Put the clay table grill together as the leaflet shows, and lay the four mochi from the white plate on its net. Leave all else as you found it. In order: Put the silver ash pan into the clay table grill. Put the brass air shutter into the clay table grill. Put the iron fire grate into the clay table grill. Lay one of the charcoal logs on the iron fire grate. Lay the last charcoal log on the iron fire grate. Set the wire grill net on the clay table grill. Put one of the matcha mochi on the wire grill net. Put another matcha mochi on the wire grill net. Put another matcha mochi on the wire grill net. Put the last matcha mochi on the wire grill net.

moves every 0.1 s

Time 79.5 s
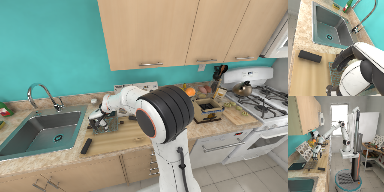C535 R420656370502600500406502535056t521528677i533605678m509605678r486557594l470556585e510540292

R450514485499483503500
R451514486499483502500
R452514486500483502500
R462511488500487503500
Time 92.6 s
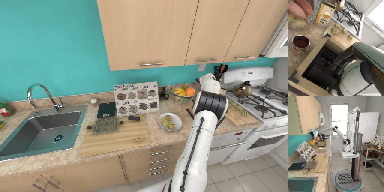C535 R634651428489599501598510519039t520534677i534595678m508594677r486561579l468559572e560566327

R493467498500498499500t501496500i499505500m500506500r500500504l500500504
R477478497500494499500t501494499i499510500m500511500r500498506l501499505
R461490496500491499500t501495500r500497510l502497509
R452499496500490499500t500497500r500497508l501498505
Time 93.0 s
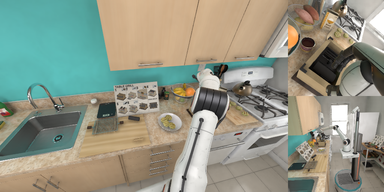C535 R623642427491600500596509528055t521528677i533604678m509604678r486558588l469557579e555559322

R448506496500489499500r500501505
R447508495500488500500r500500503l500500502
R447507495500488500500r500500503
R448506495500489500500r500499502l501500502
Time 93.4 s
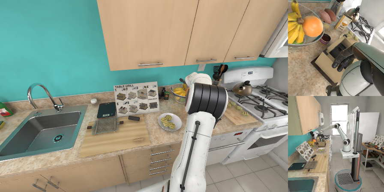C535 R600645426493600499589507545056t521527677i533605678m509605678r486558592l469556582e545550315

R447507496500489500500r500499502l501500502
R448507496500489500500
R448507496500488500500l500499502
R448507495500488500500l500499501
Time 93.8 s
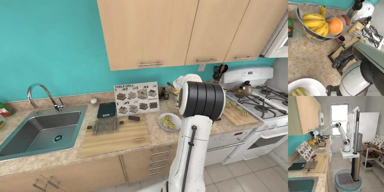C535 R580649424495600498581505558056t521527677i533605678m509605678r486557594l470556584e537545309

R448508495500489500500
R448508496501489500500
R449507496501489501500
R448507496500489501500
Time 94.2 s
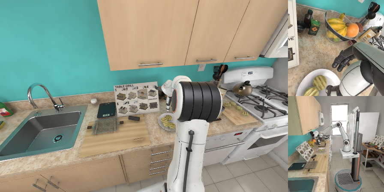C535 R557652423496600499570504571056t521527677i533605678m509605678r486557594l469555585e531543304

R448507496500488500500
R448508496500488500500
R448508495501489500500
R449508495501489501500
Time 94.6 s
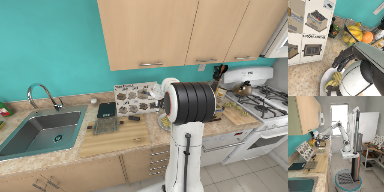C535 R531656421498600499555502583056t521527677i533605678m509605678r486557594l469555585e526542302

R449507496501488501500
R449507496500489500500
R449508496500489500500
R449508496501488501500
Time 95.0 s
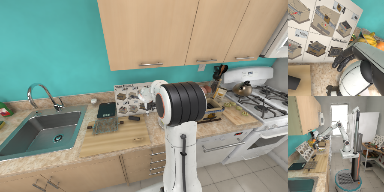C535 R509660420500600499540501592056t521527677i533605678m509605678r486557594l469555585e521542302

R449508496501488501500
R451508496501489501500
R458506497501491501500
R470504497500493501500
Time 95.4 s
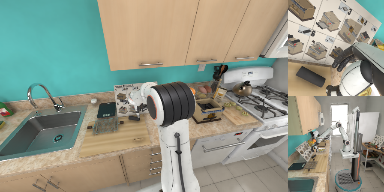C535 R489663419500600501526499597056t521527677i533605678m509605678r486557594l469555585e516543304

R482502498500496501500
R494501499
hold
hold
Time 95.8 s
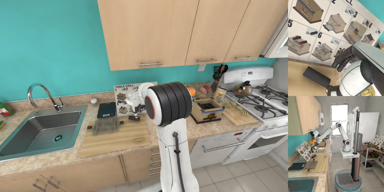C535 R486664418500600500523500597056t521527677i533605678m509605678r486557594l469555585e514544304

hold
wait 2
R502499499
hold
hold
